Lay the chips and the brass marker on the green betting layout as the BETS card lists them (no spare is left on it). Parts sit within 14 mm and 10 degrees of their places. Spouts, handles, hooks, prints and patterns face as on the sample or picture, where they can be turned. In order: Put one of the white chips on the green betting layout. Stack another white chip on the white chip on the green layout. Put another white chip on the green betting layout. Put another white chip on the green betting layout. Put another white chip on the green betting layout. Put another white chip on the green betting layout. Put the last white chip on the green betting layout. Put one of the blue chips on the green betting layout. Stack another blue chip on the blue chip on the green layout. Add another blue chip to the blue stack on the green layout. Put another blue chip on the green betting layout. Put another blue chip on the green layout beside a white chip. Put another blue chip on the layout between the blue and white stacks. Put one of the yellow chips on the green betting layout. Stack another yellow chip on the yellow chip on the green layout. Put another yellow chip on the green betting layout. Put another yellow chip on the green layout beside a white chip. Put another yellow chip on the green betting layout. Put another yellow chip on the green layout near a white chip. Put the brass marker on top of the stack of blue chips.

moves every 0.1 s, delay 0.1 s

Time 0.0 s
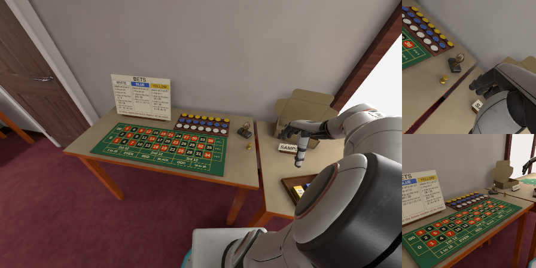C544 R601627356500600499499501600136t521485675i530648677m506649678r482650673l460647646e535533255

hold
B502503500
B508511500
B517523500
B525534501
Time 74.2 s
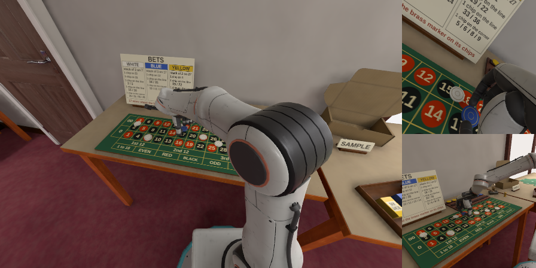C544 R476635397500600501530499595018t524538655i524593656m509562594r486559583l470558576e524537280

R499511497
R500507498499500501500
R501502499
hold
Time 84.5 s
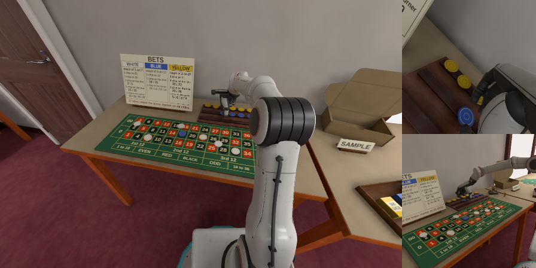C544 R537636441500600500495500600029t523531655i523601657m509562605r486557594l470555584e540548307

R499510499
R500505499
hold
hold
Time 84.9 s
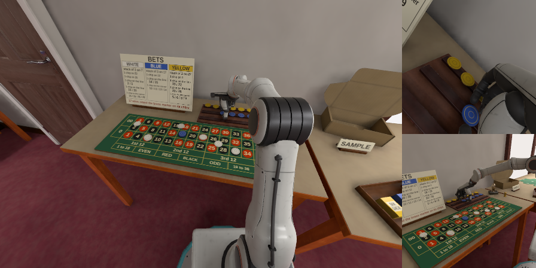C544 R537639440500600500495500600029t523531655i523601657m509562605r486557594l470555584e540548307

hold
Rt501508500i501495500
Ri501489500
Ri501495500
Rt500503500i500495500
Rt499499499i500499499
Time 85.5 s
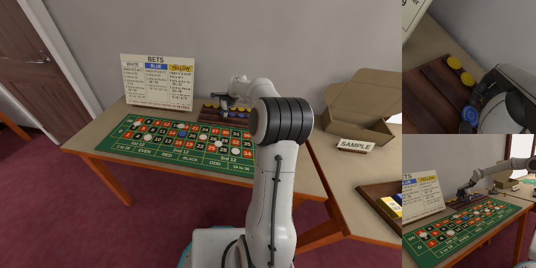C544 R537639441500600500495500600019t524538655i524594657m509562605r486557594l470555584e540548307

Rt500501499i501496498m500500496r500500496l500501497
Rm500499495l501500496
Rt501503499r500500496l501500496
R500498499i500497500m500500495r500500496l500501496
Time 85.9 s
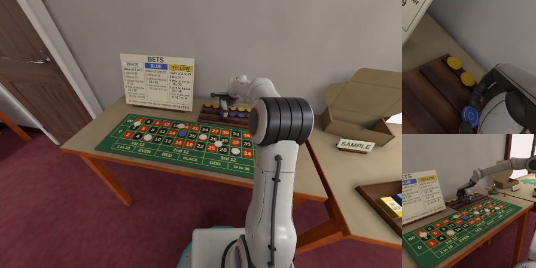C544 R537639441500600500495500600018t524537654i525593656m509561602r486557591l470556582e540548307

R500496499m500500495r500500496l500501497
R500493499t500503500m500500496r499501496l500501497
R500490499t500504500i500496499m500501497r499501497l500501497
R495487496
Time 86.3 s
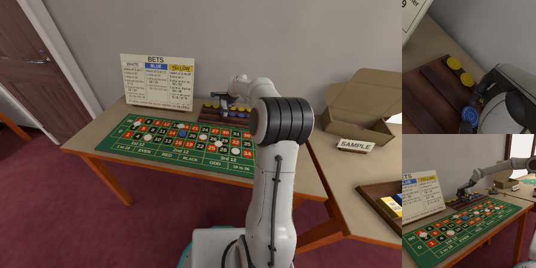C544 R537638440500600500495500600017t524538654i524592657m509561596r486557586l470557577e540548307

R488484490m500502498r500502498
R479484483
R472487477
R466492473
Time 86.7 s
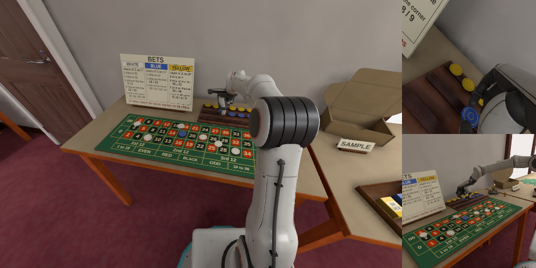C544 R531632437500600500495500600018t524538655i524592657m509563593r486559583l469558575e538545302

R462496470
R460499469
R460499469
R459499468
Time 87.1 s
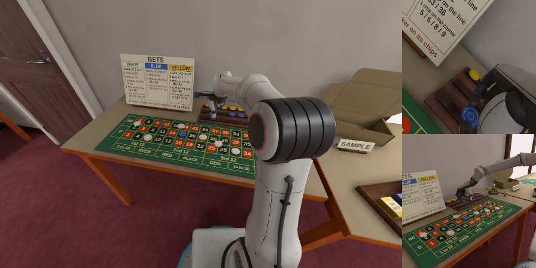C544 R515630425500600501495499600018t524538655i524592657m509563593r486559583l469558575e534540292

R460499468
R460500469
R460500469
R461500469
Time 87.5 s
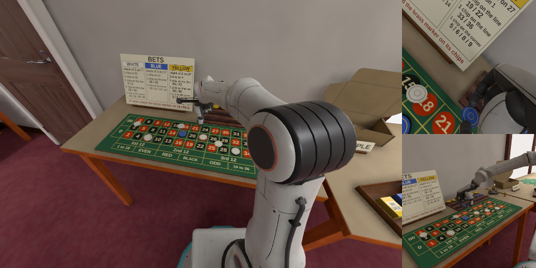C544 R498630412501600501496499600018t524538655i524592657m509563593r486559583l469558575e531537282

R463502471
R468505475
R472509478
R480511484
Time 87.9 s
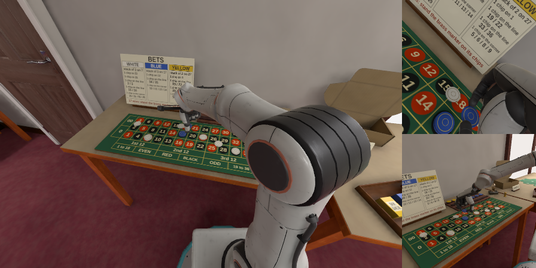C544 R481632399501600501496499600018t524538655i524592657m509563593r486559583l469558575e530535277

R488513489
R495512494
R498508497
R500504499
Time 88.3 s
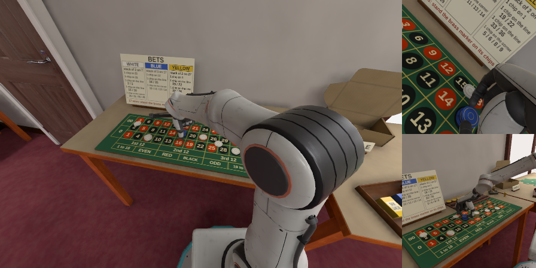C544 R475637395501600500496500600018t524538655i524592657m509563593r486559583l469558575e528536277

R501501500
hold
hold
hold
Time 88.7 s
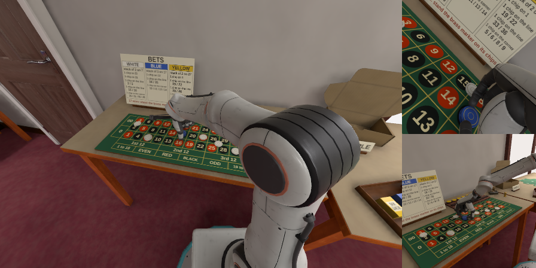C544 R475638395500600500495500600018t524538655i524592657m509563593r486559583l469558575e528536277

Rt500502499i500498499
R501500499t499500500i500499500
Rt500499500i500501500
R501498499t500498500i500502500
R502493500t500497500i500503500
R503489501t500496500i500505500m500500501r500500501l500500501
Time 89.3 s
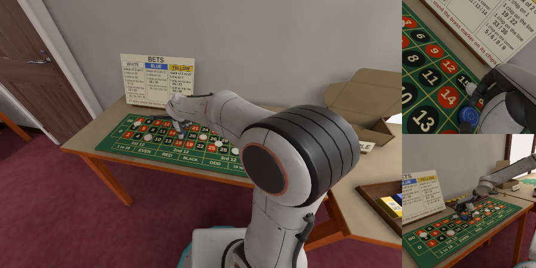C544 R475639394500600500495500600020t524537655i524593657m509563593r486559583l469558575e528536277

R510485504t499494501i499507500m500499506r500498504l500500504
R518484509t500497500i499506500m500499508r500497505l500499504
R529485516m500499508r500497505l500500504
R537490520m500500506r500500503l500500502
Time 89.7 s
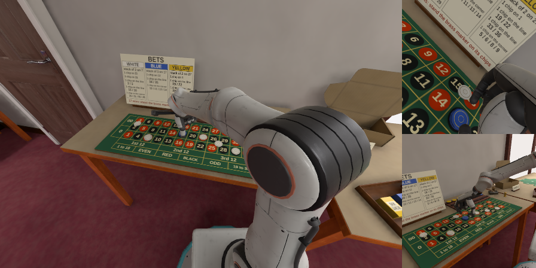C544 R479633397500600500495500600029t523531656i523601657m509562599r486557587l469557578e529535276

R543494523r500500503l500500502
R544497524r500500503l500500502
R545498525m500500501r500500503l500500502
R546499525l501500502
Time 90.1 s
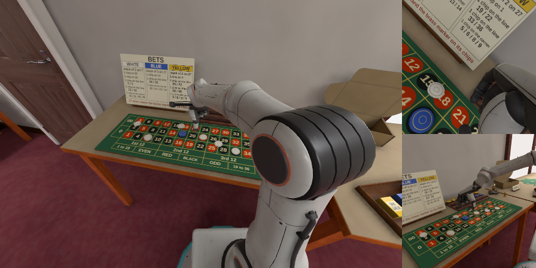C544 R496630406500600499495501600029t524532655i523602657m509562605r486556591l469557581e532536279

R546499525r500501502l501499501
R545499525l501499501
R545499525l500499501
R546499525l500499501
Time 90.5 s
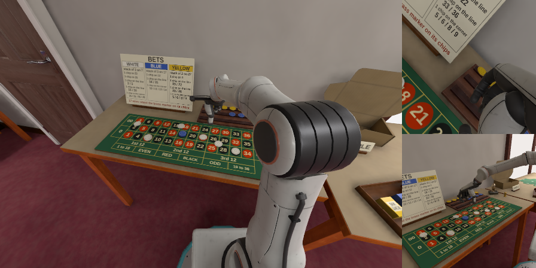C544 R515630417500600499495501600029t524532655i523602657m509562605r486557594l470556583e535538286

R545499524
R544499524
R543501524
R540503522
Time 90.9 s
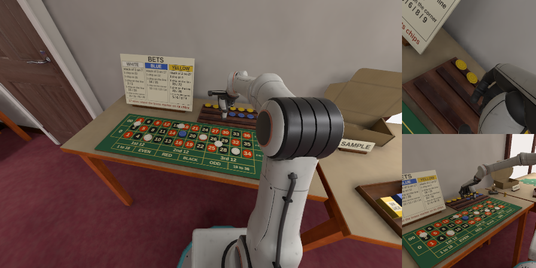C544 R535630429500600499495501600029t524532655i523602657m509562605r486557594l469555584e539541295

R533505518
R525507513
R515509508
R507509503
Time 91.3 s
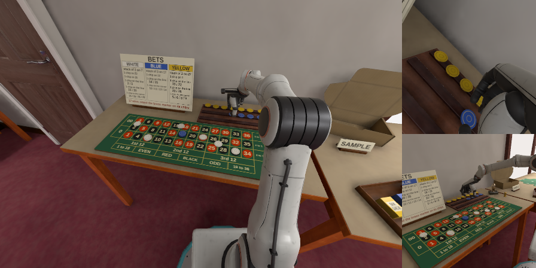C544 R549633437499600499495501600029t524532655i523602657m509562605r486557594l469555584e544546304

R501504500
hold
hold
R500500499
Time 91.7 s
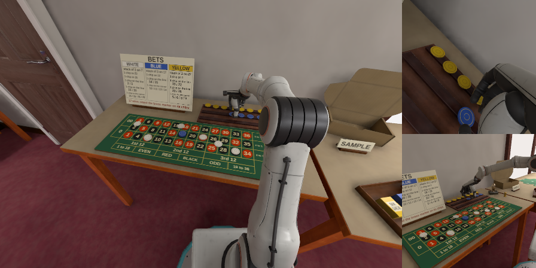C544 R551636438500600500495500600029t524532655i523602657m509562605r486557594l469555584e544547305

R500501499
R500505499
R499509499
R499509499
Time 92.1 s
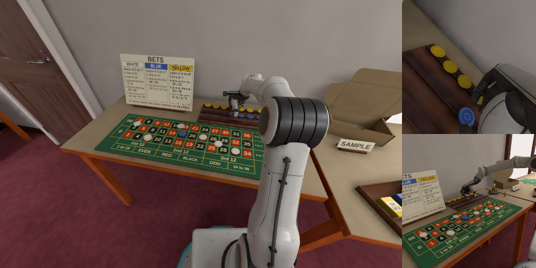C544 R551637438500600500495500600029t524532655i523602657m509562605r486557594l469555584e544547305

R500505499
R500501499
R500500499
hold
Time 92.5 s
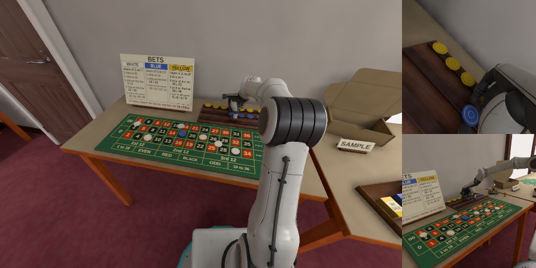C544 R550640438500600500495500600029t524532655i523602657m509562605r486557594l469555584e544547306

hold
Rt500505499i501494499
Rt500511500i501489500
Rt500503499i500497499m500500499r500500499
Rt500503499i500497499m500500496r500500496l501501497
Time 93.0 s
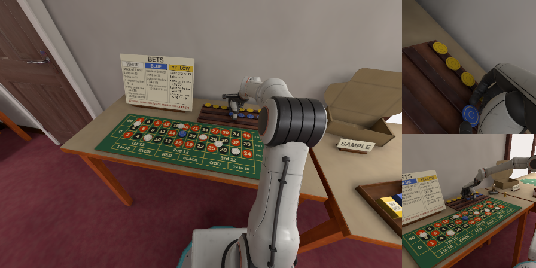C544 R550640438500600500495500600019t524538655i524595657m509562605r486557594l469555584e544547306

Rm500499495l501501496
Rm500500495r500500496
Rt500503499i500497499m500500495r500500496l500501497
R500498499m500500496r500500496l500501497
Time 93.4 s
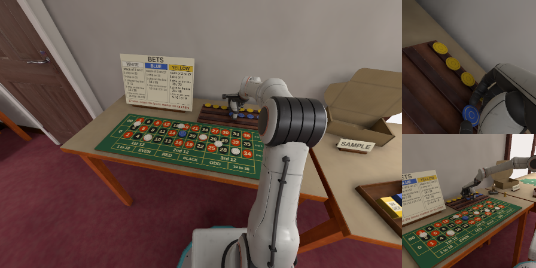C544 R550640438500600500495500600019t524538654i524595656m509562599r486557590l470557580e544547306

R500497499t501503500m500500496r500500496l500501497
R501496499m500501496r499501496l500501497
R500494499l500501497
R499490499r499502498
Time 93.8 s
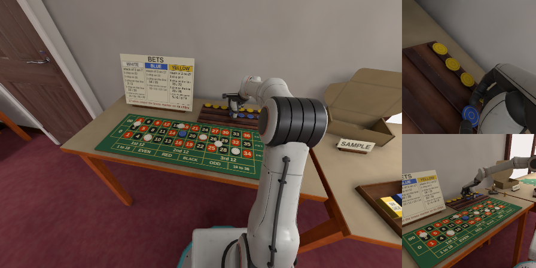C544 R551639437500600500495500600018t524539654i524594656m509563594r486557584l469558576e544547305

R493486498t500503499i500497499
R485484496r500502499
R474485493
R463487491
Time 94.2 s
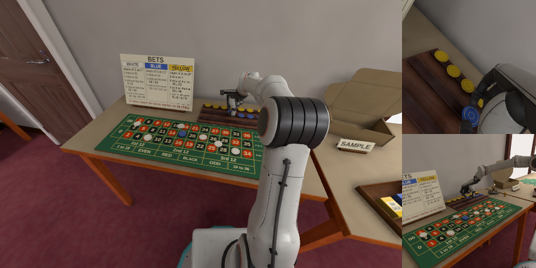C544 R546633437500600500495500600018t524539654i524594656m509563593r486559583l469559575e543546303

R454492489
R450496488
R449498488
R449498488
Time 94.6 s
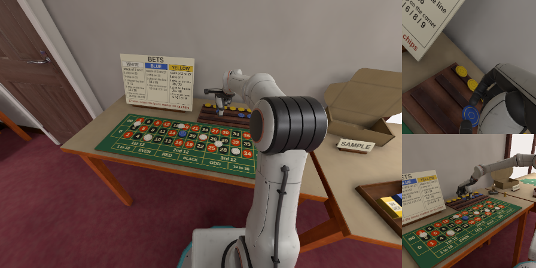C544 R526631432500600500496500600018t524539654i524594656m509563593r486560583l469558575e537543299

R449499488
R448499488
R449499488
R448499488
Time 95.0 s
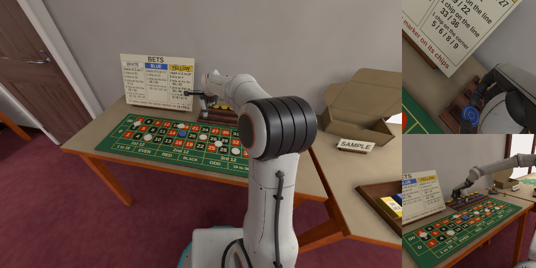C544 R503630428501600500496500600018t524539654i524594656m509563593r486560583l469558575e531542296

R448499488
R449499488
R448499488500499501500
R449500488
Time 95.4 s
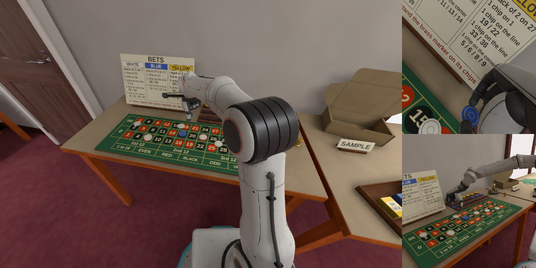C544 R480630423501600500496500600018t524539654i524594656m509563593r486560583l469558575e524543296

R451501488
R452503488
R459507489
R467511492500500501500
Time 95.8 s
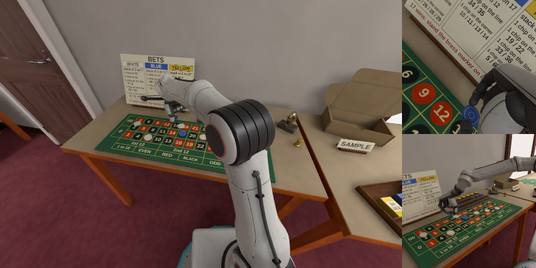C544 R459632419501600500495500600018t524539654i524594656m509563593r486560583l469558575e517545297

R477514494
R487515496
R495514498
R499509499
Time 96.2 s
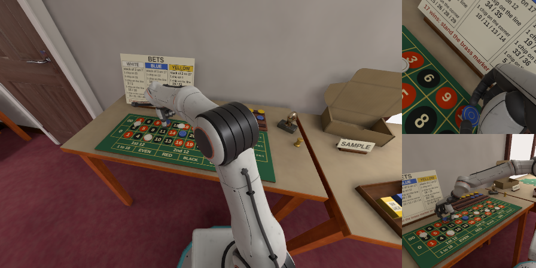C544 R450638417500600500495500600018t524539654i524594656m509563593r486560583l469558575e512548299

R501504499
hold
hold
hold
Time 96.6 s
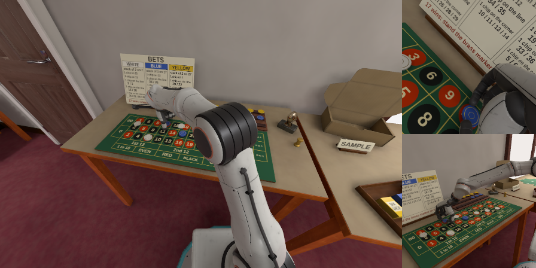C544 R450640417500600500495500600018t524539654i524594656m509563593r486560583l469558575e511548300

hold
R501500499t500501499i500499500
Rt499500500i500499500
Rt500499500i500501500
R501497500t500498500i500502500
R501493500t500497500i500503500
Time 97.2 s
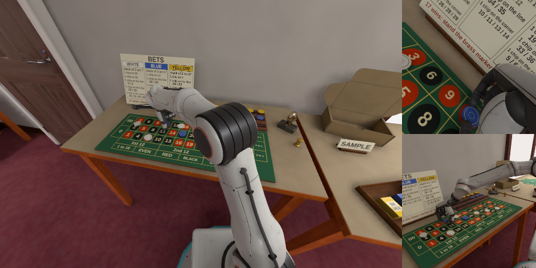C544 R450641417500600500495500600018t524539654i524594656m509563593r486560583l469558575e511548300

R503488499t500496500i500503500m500500501r500500501l500500501
R510482500t499494501i499505501m500499506r500498504l500499502
R519479502m500499508r500497505
R532481505m500500508r500497505l501497505
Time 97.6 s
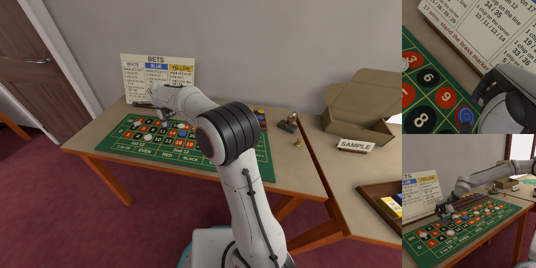C544 R452636417500600500495500600025t524534655i524598656m509562595r486559584l469558576e513547299

R543487506i500501500m500500506r500498504l501498505
R550492507r500500503l500500503
R553496508m500500502r500500503l501500503
R555498508
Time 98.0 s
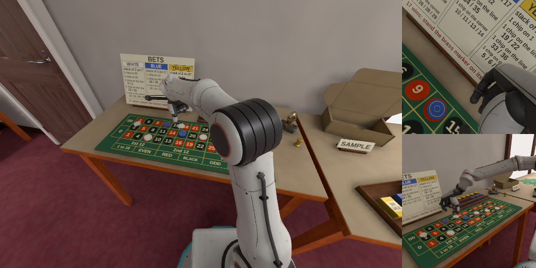C544 R468631420500600500495500600029t523531655i523601657m509562604r486556590l469556581e520544295

R555499508r500501502l501500502
R555499508r500501502l500500502
R555498508
R556499508m500500501
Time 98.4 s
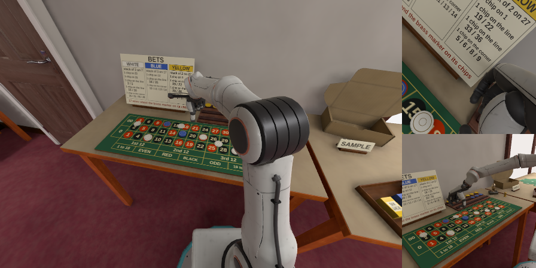C544 R492630423499600500495500600029t523531655i523601657m509562605r486557593l470556584e528541294

R555499508
R555499508
R555498508
R554498508
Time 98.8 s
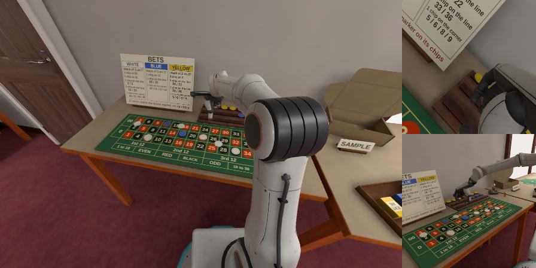C544 R516631427499600500495500600029t523531655i523601657m509562606r486557594l470556585e534541294

R555499508
R555500508
R554500508500501499500
R551500508
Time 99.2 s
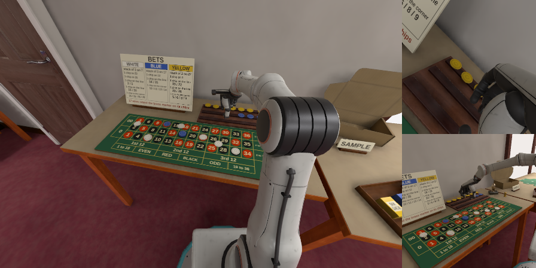C544 R539630431499600500495500600029t523531655i523601657m509562606r486557594l470556585e540542297

R547502507
R540506506
R531508504
R518509502501500499500
